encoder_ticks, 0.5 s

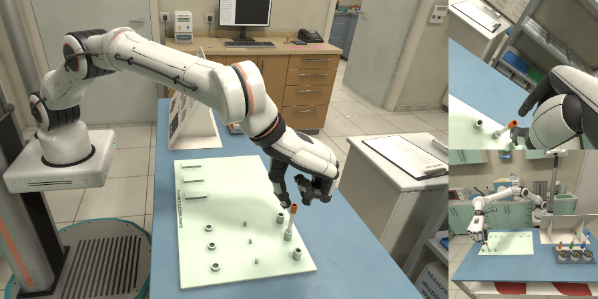R joints 47 47 47 14 71 -78, 683 -494 134, 7 0 -100, 100 0 7, 11, tips 22 44 177, 22 90 178, 9 62 106, -14 57 94, -30 55 85. Torso joints 450. Base. Camera 440 -939 541, 15 84 -52, 99 -16 4
2588,2581,2580,2205,2860,1166,11,22,44,177,22,90,178,9,62,106,-14,57,94,-30,55,85,450,0,0,2048

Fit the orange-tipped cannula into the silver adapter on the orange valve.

2586,2576,2588,2207,2855,1168,11,22,43,177,22,89,178,9,62,105,-14,57,93,-30,56,84,450,0,0,2048
